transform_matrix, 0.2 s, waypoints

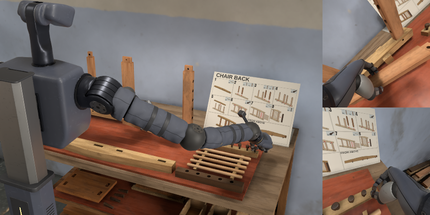R 581 -655 57, 35 32 -88, 71 -70 2, 3, tips 15 33 124, 16 58 126, 6 44 65, -9 41 57, -21 40 52. L 533 -133 84, 1 1 -100, -99 13 -1, 34, tips 15 -23 124, 23 -71 126, 6 -71 125, -10 -43 56, -22 -41 51. Base. Camera -985 -917 1000, 82 38 -43, 41 -91 -1
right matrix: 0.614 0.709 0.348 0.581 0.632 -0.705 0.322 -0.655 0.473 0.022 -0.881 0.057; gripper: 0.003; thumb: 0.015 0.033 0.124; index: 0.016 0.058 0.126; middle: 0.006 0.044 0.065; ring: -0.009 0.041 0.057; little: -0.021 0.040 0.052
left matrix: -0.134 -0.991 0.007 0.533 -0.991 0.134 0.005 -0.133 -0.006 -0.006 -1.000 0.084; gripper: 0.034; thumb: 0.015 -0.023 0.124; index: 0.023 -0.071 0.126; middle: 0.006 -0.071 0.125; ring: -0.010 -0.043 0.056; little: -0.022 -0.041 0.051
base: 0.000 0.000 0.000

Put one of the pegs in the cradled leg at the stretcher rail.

right matrix: 0.614 0.709 0.348 0.581 0.632 -0.705 0.322 -0.655 0.474 0.022 -0.880 0.058; gripper: 0.000; thumb: 0.016 0.045 0.120; index: 0.018 0.045 0.122; middle: 0.006 0.044 0.063; ring: -0.010 0.042 0.057; little: -0.021 0.041 0.051
left matrix: -0.183 -0.981 0.061 0.534 -0.981 0.186 0.050 -0.132 -0.060 -0.051 -0.997 0.126; gripper: 0.019; thumb: 0.019 -0.060 0.110; index: 0.021 -0.051 0.120; middle: 0.005 -0.052 0.118; ring: -0.011 -0.042 0.056
